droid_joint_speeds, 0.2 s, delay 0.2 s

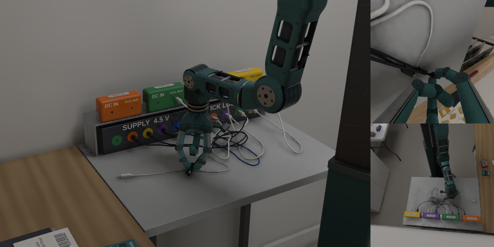R joints 6 2 88 -4 -87 -125, 353 33 856, -27 50 -82, -39 72 57, 20, tips 0 29 106, 14 8 153, -9 5 151. Torso joints 826. Base. Camera -411 1004 1563, 57 -70 -43, -77 -63 0

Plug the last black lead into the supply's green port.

[-0.06, -0.04, 0.15, -0.02, -0.19, 1.02, 0.96, 0.000, 0.000, 0.000, 0.000, 0.000, 0.000, 0.000, 0.000, 0.000, 0.000, 0.000, 0.000, 0.00]
